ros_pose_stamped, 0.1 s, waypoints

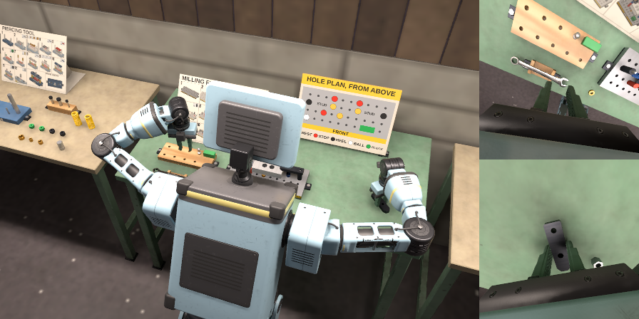R 466 -467 15, 0 0 -100, 65 -76 1, 28. L 380 339 169, 0 0 -100, 23 -97 0, 30. Base. Camera -751 -342 1468, 64 25 -73, 33 -94 -4
right_pose: {position: {x: 0.4664, y: -0.4667, z: 0.0149}, orientation: {x: 0.939, y: 0.344, z: 0.001, w: 0.003}}
right_gripper: {position: 0.0277}
left_pose: {position: {x: 0.3799, y: 0.3388, z: 0.1689}, orientation: {x: 0.993, y: 0.116, z: 0.001, w: 0.000}}
left_gripper: {position: 0.0297}
base: {forward: 0.0000, left: 0.0000, turn_left: 0.000}

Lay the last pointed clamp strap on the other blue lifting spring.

right_pose: {position: {x: 0.4619, y: -0.4594, z: 0.0229}, orientation: {x: 0.938, y: 0.347, z: 0.001, w: 0.002}}
right_gripper: {position: 0.0000}
left_pose: {position: {x: 0.3800, y: 0.3388, z: 0.1689}, orientation: {x: 0.993, y: 0.119, z: 0.000, w: 0.001}}
base: {forward: 0.0005, left: 0.0000, turn_left: 0.000}
